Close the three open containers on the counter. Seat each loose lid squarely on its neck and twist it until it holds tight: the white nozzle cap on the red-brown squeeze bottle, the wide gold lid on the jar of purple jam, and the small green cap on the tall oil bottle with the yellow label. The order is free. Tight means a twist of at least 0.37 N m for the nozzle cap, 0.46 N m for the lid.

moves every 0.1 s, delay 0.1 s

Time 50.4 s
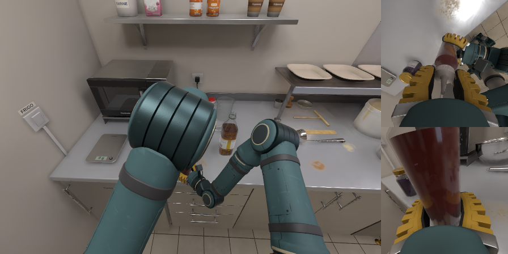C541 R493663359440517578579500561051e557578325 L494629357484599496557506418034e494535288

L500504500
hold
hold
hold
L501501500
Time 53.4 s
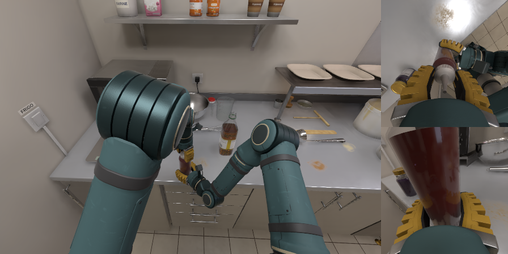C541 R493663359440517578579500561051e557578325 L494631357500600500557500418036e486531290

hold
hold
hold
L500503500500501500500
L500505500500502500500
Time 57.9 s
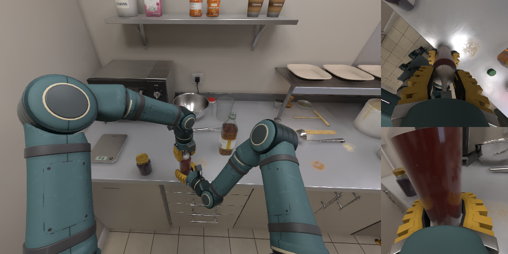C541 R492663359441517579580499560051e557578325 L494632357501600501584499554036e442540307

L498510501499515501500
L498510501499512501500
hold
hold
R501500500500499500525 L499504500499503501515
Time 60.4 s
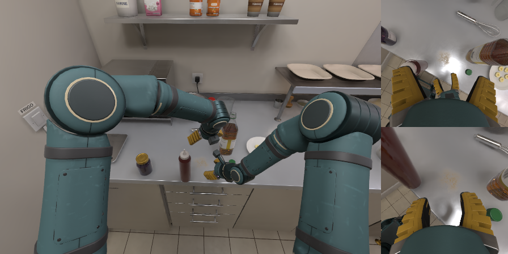C541 R528659357459573554565482574056e569547306 L516616365490591541594496533087e459534301

R535499516483492479500
R535500516482491480500
R535500516482491481500
R536500516481491481500
R531499514483491484500
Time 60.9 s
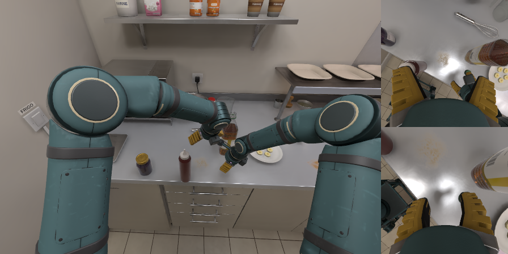C541 R546659366482596524547487587056e576547303 L516616366490590542594495533087e459534301

R526499512485492487500
R520499509489494490500
R514500506492496493500
R507500503495498496500
R503500501
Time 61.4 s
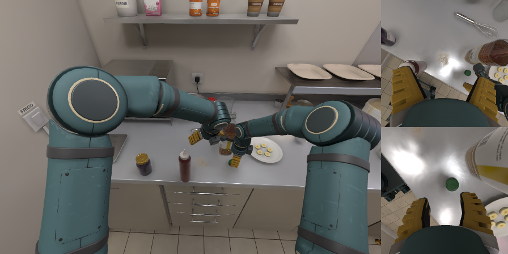C541 R557658371499600502535499594056e575554308 L516616366490590542594495533087e459534301

R501500500499500499500
hold
hold
hold
R499506504e502507504
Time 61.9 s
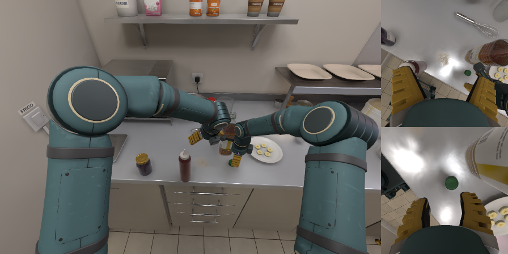C541 R557658371500600500535500594056e575554309 L516616366490590542594495533087e459534301

R499514509
R498522514500501500500
R498527515500502500500
R498527510
R500525505
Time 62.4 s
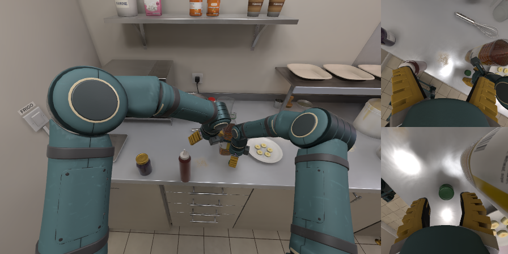C541 R557668376500600500536500593056e574562314 L516617366490590542594495533087e459534301

R501518502
R501513500
R500507500
R500503500
hold
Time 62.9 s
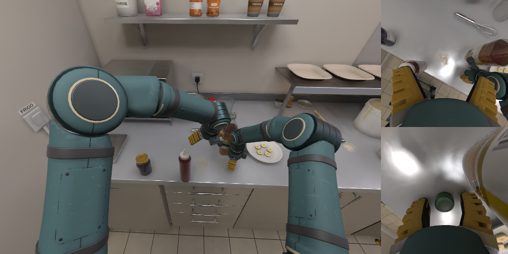C541 R557675377500600500536500593056e573568318 L516616366490590542594495533087e459534301

hold
R498501500
R498502500500500500460
R498502500500500500460
R499501500500500500460
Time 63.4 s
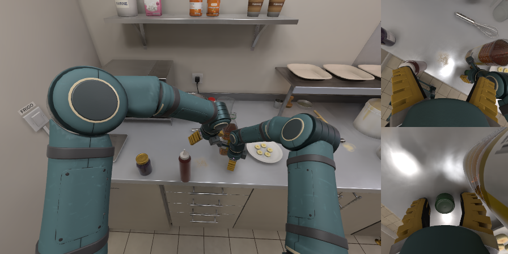C541 R556676377500600500536500593056e573569318 L516616366490590542594495533087e459534301

hold
R500500500
R501501502501500500469
hold
hold
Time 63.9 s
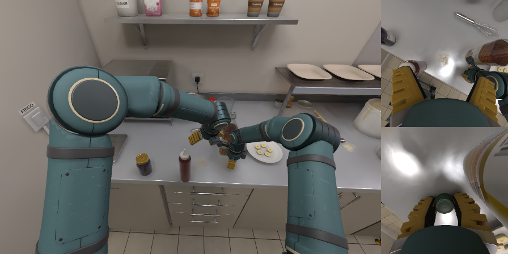C541 R556675377500600500536499593031e573569318 L516616366490590542594495533087e459534302

R500500500
R500489500
R500476497499496500500e506485491
R499466489500481500500e512476484
R498467479500464500500e516474480
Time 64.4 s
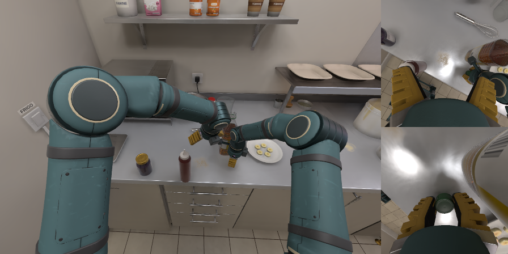C541 R556669376500600500532500595031e573565316 L516617365490590542594495533087e459534301

R497472478500455500500e516478480
R496476481499452500500e515483482
R497477488499452500500e514489486
R497474494499452500500e513491488
R496472499500452500500e511494490
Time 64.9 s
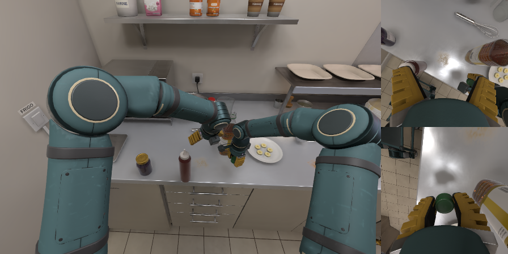C541 R554655368500600500454500589031e581555307 L516616366490590542594495533087e459534301

R496472502500454500500e509496491
R496471505500453500500e508497493
R496470507499453499500e507498495
R496470508500453499500
R496470509500452500500
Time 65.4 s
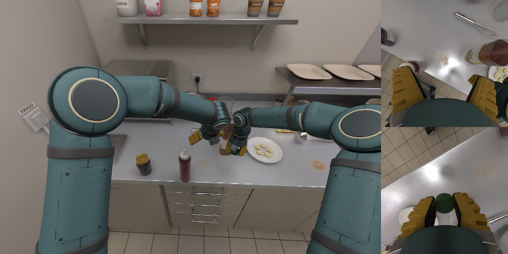C541 R552640369500600500404500527031e586553302 L516617366490590542594495533087e459534302

R496469509500452500500
R496469509499452500500
R496469509500452500500e503503500
R496470509500453500500e503505501
R497470510500452499500e501505503
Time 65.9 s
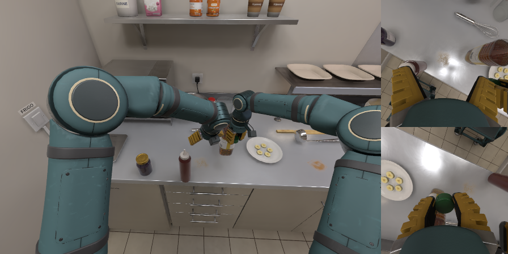C541 R550624374500600500416500446031e587552301 L516617366490590542594495533087e460534302

R496471511500452499500 L502501500501500501500
R496472513500452500500 L508506503505501502500
R496473514500452500500 L516512507511501504500
R498476516500453500500 L526519510518502505500
R498478519500452500500 L532525512523502507500
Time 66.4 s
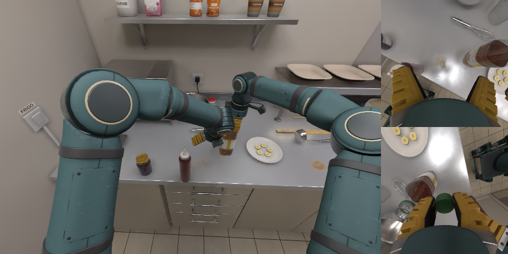C541 R549610380500600500484500401031e586555304 L520620367487585551595496532087e464535302

R499480523500452500500e486516518 L535527513525503508500
R498483526500452499500e482518520 L536527515526502509500
R499487525500458499500e480517518 L535526515526502508500
R499489522500463500500 L536527514526502508500
R500492516500472500500 L536527514526502509500
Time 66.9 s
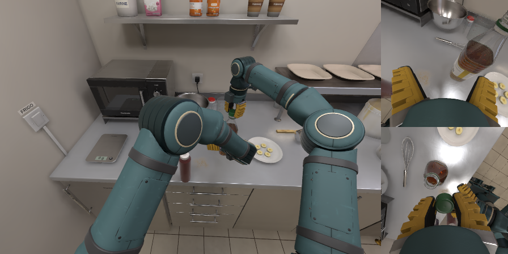C541 R548600392500600500559500419031e578562312 L537633374480554582596496526087e491546304

R500495511501480499500 L535526514526501509500
R500498507501489499500 L532523512523501508500
R499498503500495500500 L527520510520501507500
R500499501 L520515508515501505500
L514511506511500503500
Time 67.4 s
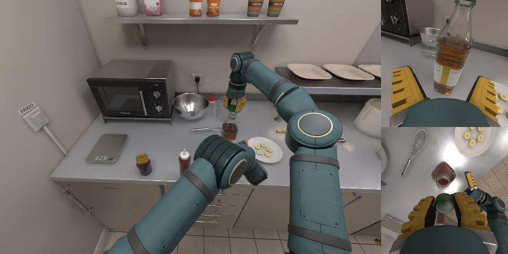C541 R548598396500600500578500437031e572565317 L553645381477516596597500524087e516572302

L508505503507500502500
L504503501
hold
hold
hold
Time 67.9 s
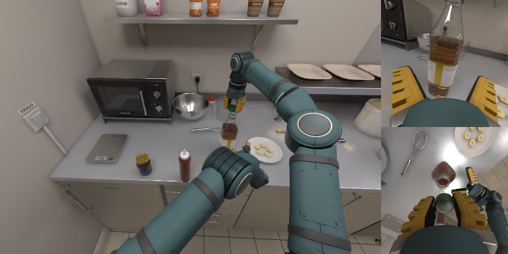C541 R548598396500600500578500437031e571565317 L556647382476507597597500524087e521581301

L498500508e496503506
L495500517e493506510
L492502528
L491503533
L492502532
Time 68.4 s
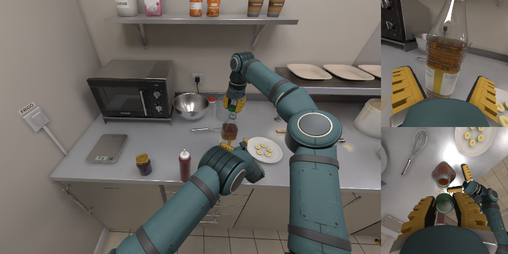C541 R548599396500600500578500437031e572565317 L554648390476507597597500524087e519584304

L493501529
L495502520
L496501514
hold
L500500502
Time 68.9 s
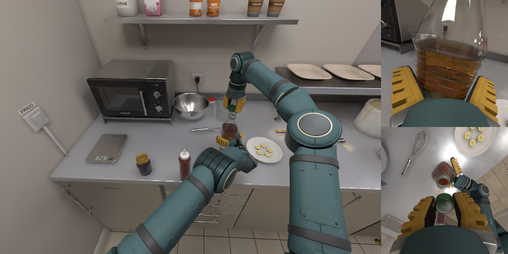C541 R548599396500600500578500437031e572565317 L551648401476507597597500524087e516590309

hold
L500500500500500500470
L500500500
hold
hold
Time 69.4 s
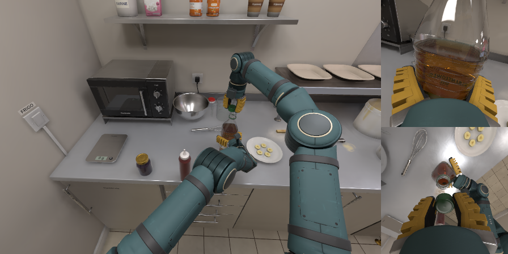C541 R548599396500600500578500437031e572565317 L551648401476507597597500524079e516591309

hold
hold
hold
hold
hold
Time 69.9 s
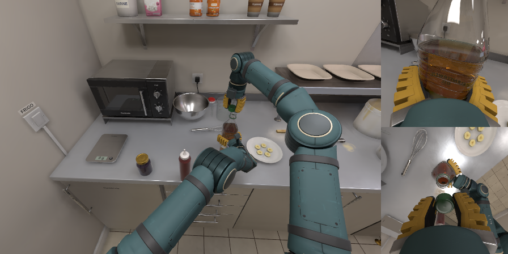C541 R548599396500600500578500437031e572565317 L551648401476507597597500524074e516591309

hold
R504505505
R508510510
R510514512
R508514511
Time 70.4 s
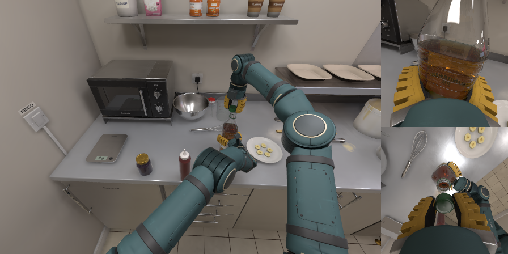C541 R550601399500600500578500437031e570567318 L551648401476507597597500524074e516591309

R505512506
R503510503
R502508500
R500507500
R500505500
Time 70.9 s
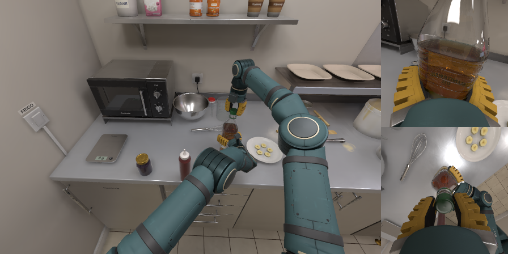C541 R552607401500600500578500437031e570571320 L551648401476507597597500524074e516591309

R500505500
hold
hold
R501502500
R501500500
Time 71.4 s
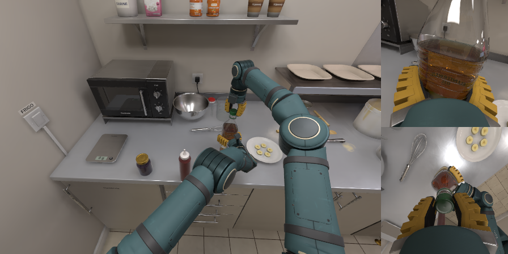C541 R552607401500600500578500437031e570571320 L551648402476507597597500524074e516591309

R502501500
R501502500
R500503500
R500504500
hold
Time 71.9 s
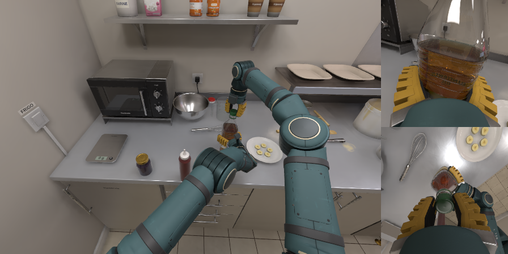C541 R552608401500600500578500437031e571571319 L551648401476507597597500524074e516591309

hold
hold
R500500500
R500503500500501500500
R500506500500503500500
